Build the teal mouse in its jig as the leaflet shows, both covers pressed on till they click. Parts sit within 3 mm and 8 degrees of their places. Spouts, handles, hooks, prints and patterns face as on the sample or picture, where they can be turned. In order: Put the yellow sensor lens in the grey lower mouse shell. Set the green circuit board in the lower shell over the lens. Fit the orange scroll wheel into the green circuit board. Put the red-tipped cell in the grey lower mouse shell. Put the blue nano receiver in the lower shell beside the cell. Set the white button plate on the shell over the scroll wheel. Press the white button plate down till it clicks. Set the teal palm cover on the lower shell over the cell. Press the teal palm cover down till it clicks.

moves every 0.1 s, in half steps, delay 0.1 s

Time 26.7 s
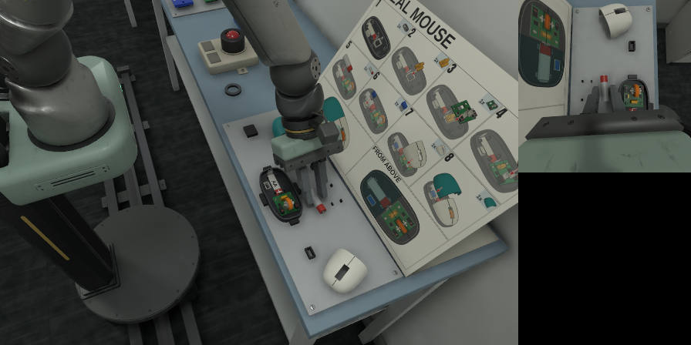C554 R531637336521587456410500456020e467511357

hold
R500500500500500500488
hold
hold
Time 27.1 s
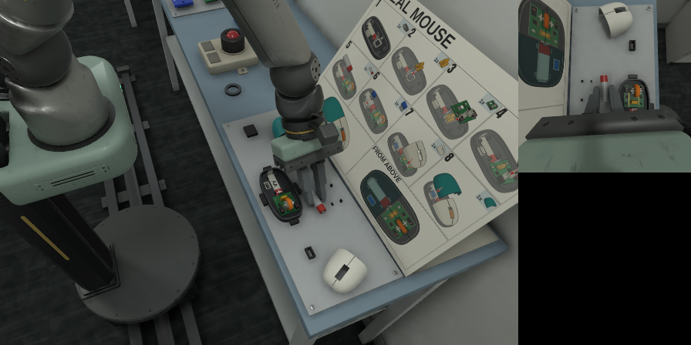C554 R530637336521587456410500456013e468511357

hold
hold
R500500500500500500504
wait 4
R500484500
R496468503e475484496
R480454512500504500500
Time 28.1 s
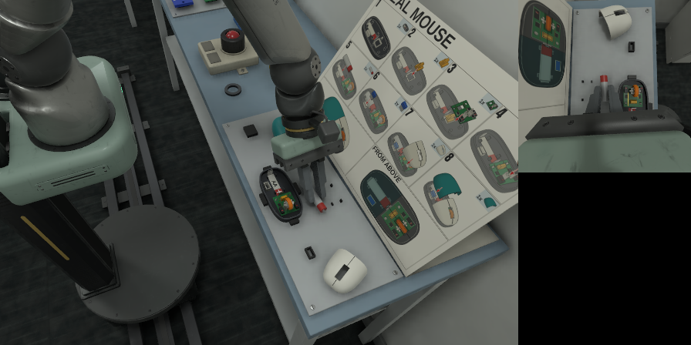C554 R530634336521587456410500456013e465509357

R459448521500508500500
R433464536500510500500
R420488540500510500500
R437514533500508500500
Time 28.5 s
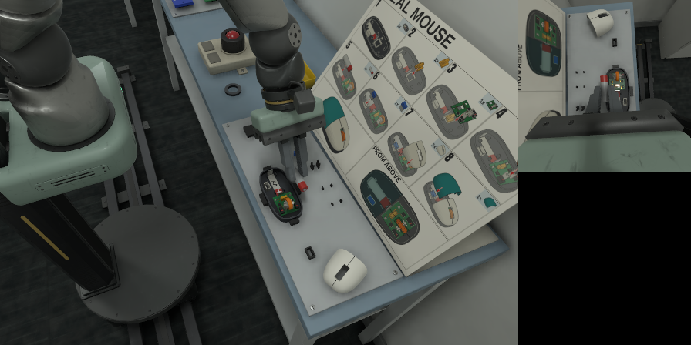C554 R517626343519587455407501462013e454502363

R463530521
R485528509500502502500
R494516503
R498510500
